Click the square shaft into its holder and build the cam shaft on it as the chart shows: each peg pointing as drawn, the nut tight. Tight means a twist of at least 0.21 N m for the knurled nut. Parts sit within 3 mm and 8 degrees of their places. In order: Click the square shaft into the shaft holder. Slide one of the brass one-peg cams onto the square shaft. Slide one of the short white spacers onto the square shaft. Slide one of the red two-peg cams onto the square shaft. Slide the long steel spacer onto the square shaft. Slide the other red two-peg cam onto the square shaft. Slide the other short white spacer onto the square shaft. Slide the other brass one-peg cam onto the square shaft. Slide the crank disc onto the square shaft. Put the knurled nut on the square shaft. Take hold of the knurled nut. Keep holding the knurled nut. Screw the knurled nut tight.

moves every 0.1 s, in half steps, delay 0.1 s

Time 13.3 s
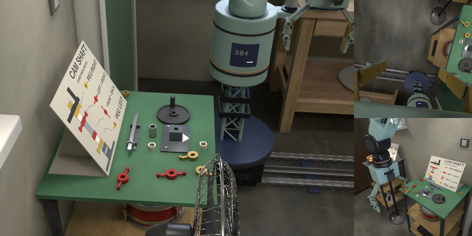C536 R621667583500600500400500503176e602500665

hold
R486504498
R463512494497500500460
R433522489497500500460
R407530484497500500460
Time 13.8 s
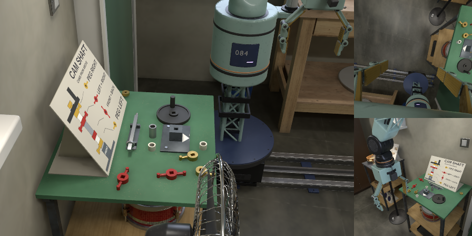C536 R611670581500600499400500503146e598500663

R390536480494500500460
R383538482494502500460
R381538483495502503460
R381540480493500505460
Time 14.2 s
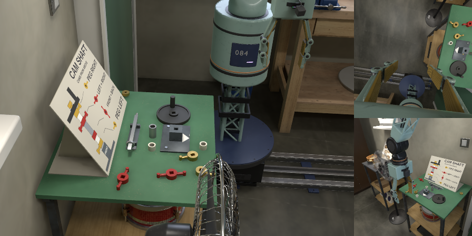C536 R589677577502600496400502503095e587503656

R381540480493500505460
R378538481495502506460
R380538482495502506467
R383540482495502506500
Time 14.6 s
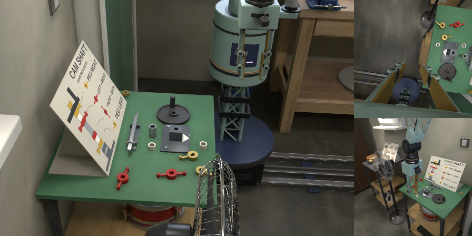C536 R560687572502600493400503504034e573507649

R381540480493500507500
R380540479492500506500
R378538481
R378538481495502506500
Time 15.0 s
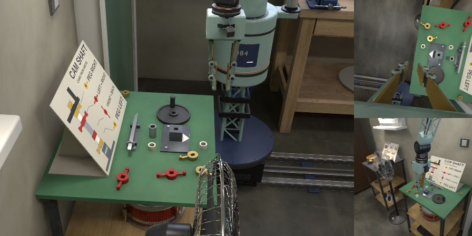C536 R538694568502599489400502503034e557514642

R381540480493502505500
R383538482493500505500
R380540479493500505500
R381540480495502506500
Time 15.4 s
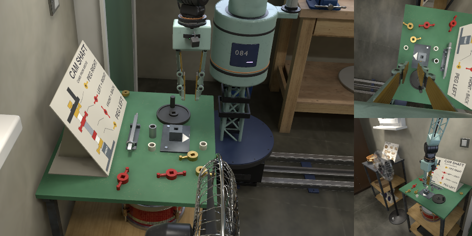C536 R512703564502599486400503503034e540523636

R380540482492502506500
R380540479
R384542480493502505500
R394546481493502505500
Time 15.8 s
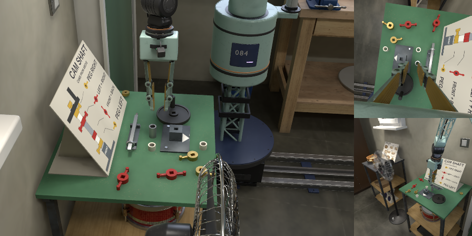C536 R486712559501598483400502504034e523533633

R410550484
R431552487495500506500
R454548492
R476538494496502504500
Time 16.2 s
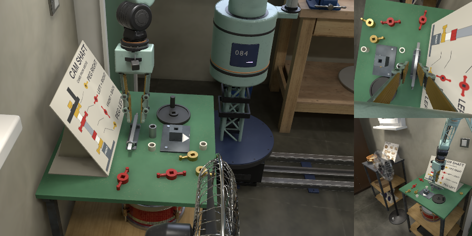C536 R470723557501598480400501504034e512544629

R490528496
R496520499
R500508500
hold
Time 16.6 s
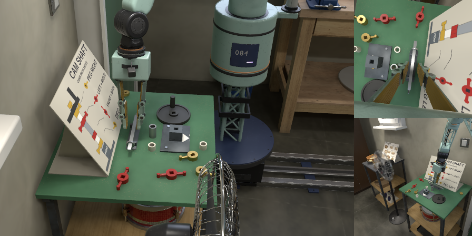C536 R469727556500598480400501505034e510547627

hold
hold
R500504500
R500522500
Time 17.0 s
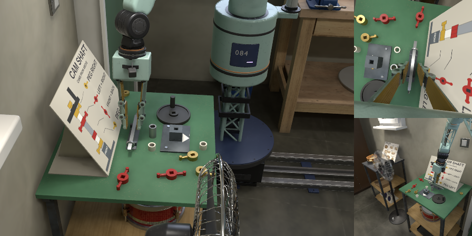C536 R469727556499598479400500505034e510547627

R501540501
R501540501
R500528500
R500516500
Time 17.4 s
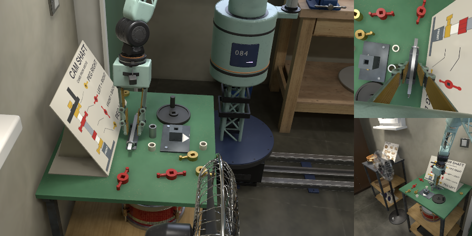C536 R469735557499598479400500505034e508552624

R500510500
hold
R500500500
R500502500500500500466
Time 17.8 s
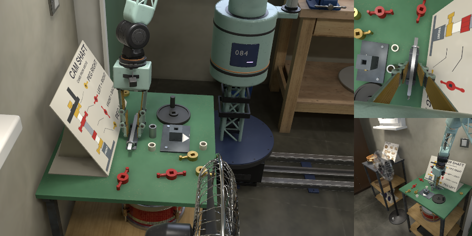C536 R469736557499598479400500505034e507552624

hold
hold
hold
hold
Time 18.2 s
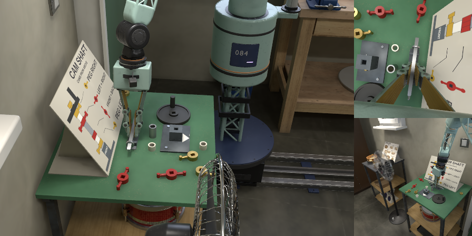C536 R469736557499598479400500505011e507553624

hold
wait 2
R500476500500498500500
R503454500503496500500
R514444499514486499500
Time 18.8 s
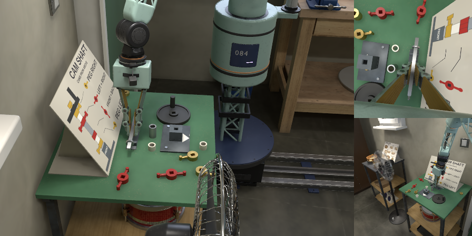C536 R470731557499598480400500503011e509550625

R521450497524476500500
R524452500533472502500
R531450501539462508500
R540448498549452511500
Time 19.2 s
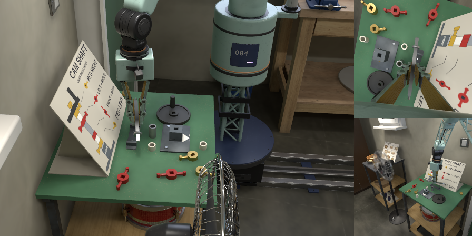C536 R475720557501600501402501481011e517547622

R542448497554448518500
R542446497553448525500
R545446497550446531500
R546448496549446535500
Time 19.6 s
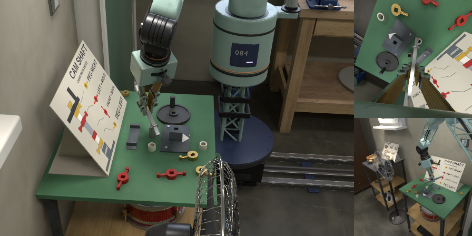C536 R484709557479592533417501445011e536551609

R546458496545446540500
R546470496541446544500
R549480496536446547500
R552490493531446549500
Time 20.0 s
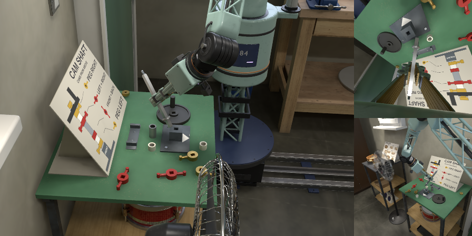C536 R494702556439569540445500417011e560555599

R553500494526448549500
R551508494521450548500
R545510494515458543500
R539508495509466535500
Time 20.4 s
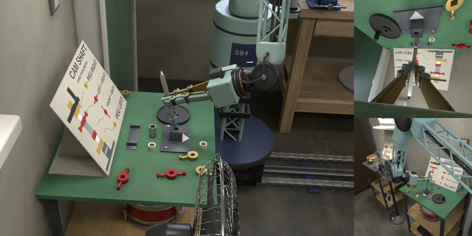C536 R505703555408534517482500402011e582565589

R530506497506474527500
R520504499504482520500
R511504499502490513500
R507502498502496507500
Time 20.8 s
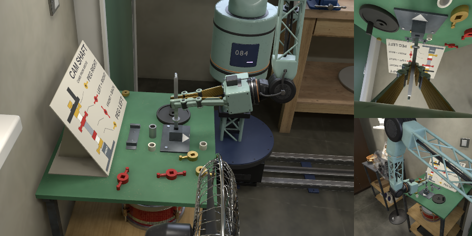C536 R508704554403522506494500400011e590572585

R504502501500498503500
hold
hold
hold
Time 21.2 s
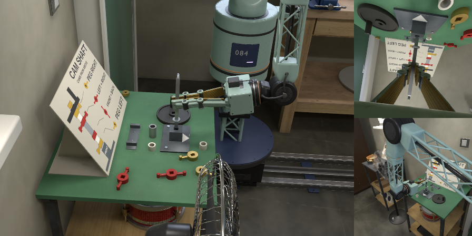C536 R509704554402521505495500400011e590573584

hold
R500502500
R500506500
R500510500
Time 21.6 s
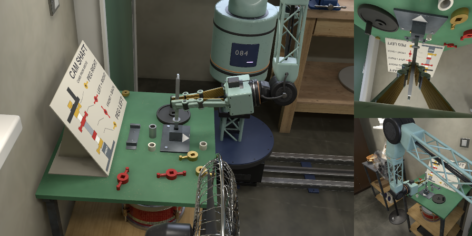C536 R509705554402521505495500400011e590574584

R500510500
R500510500
R500508500
R500508500
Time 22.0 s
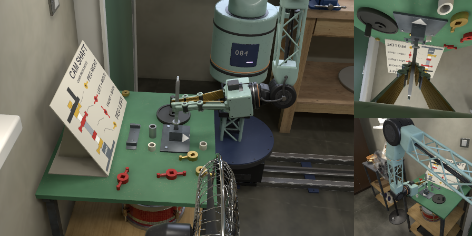C536 R509707554402521505495500400011e590576583

R500508500
R500510500
R500510500
R500510500
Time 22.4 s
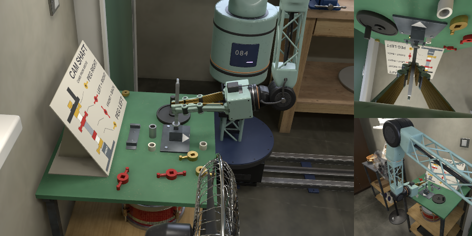C536 R509709554402521505495500400011e590578582

R500510500
R500510500
R500508500
R500506500
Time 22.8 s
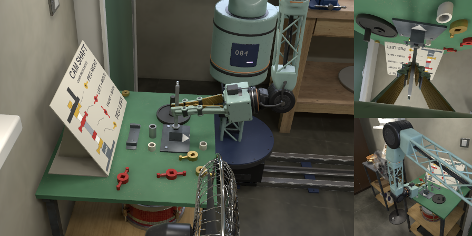C536 R509712554402521505495500400011e590580581

R500506500
R500506500
R500504500
R500504500
